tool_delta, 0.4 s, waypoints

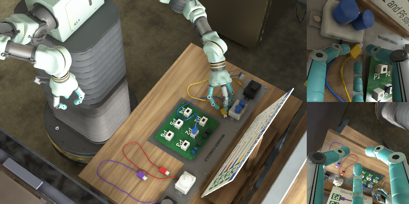R -328 1418 907, 0 100 0, 58 0 81, 34, tips 0 -25 147, 21 12 147, -21 12 147. L 251 1663 1033, 16 70 -70, 16 -72 -68, 34, tips 0 25 147, 22 -13 147, -21 -12 146. Base. Camera 1701, -2 84 53, 100 2 0

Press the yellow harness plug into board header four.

R501500500500500500501t500499500i500500500m500500500 L499501520498500500501t500500499i500500500m500500500 B500500500
